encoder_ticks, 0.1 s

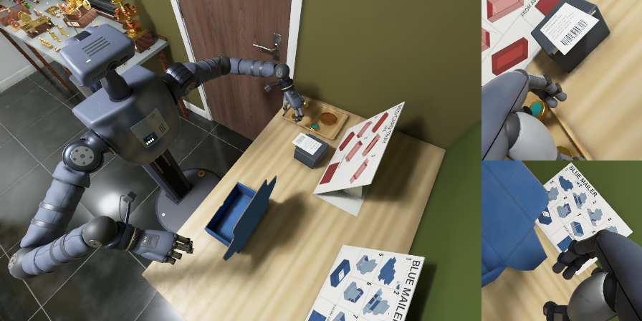R joints 47 69 -29 127 72 -66 21, 495 -236 274, 22 13 -97, 84 47 25, 35, tips 15 22 124, 23 72 125, 6 72 125, -10 40 66, -21 39 60. L joints -26 62 34 95 84 -64 -30, 421 551 80, 1 -1 -100, -96 28 -1, 72, tips 15 -4 125, 24 -90 125, 7 -90 126, -10 -40 66, -22 -39 60. Torso joints 661. Base. Camera 778 -205 969, -39 37 -84, 79 60 -9
2588,2828,1715,3494,2867,1296,2292,35,15,22,124,23,72,125,6,72,125,-10,40,66,-21,39,60,1753,2755,2435,3131,3000,1325,1710,72,15,-4,125,24,-90,125,7,-90,126,-10,-40,66,-22,-39,60,661,0,0,2048

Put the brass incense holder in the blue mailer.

2589,2827,1714,3493,2868,1295,2291,35,15,22,124,23,72,125,6,72,125,-10,40,65,-21,39,60,1761,2761,2436,3055,2991,1351,1708,72,15,-4,125,24,-90,125,7,-89,125,-10,-40,66,-21,-39,60,661,0,0,2048
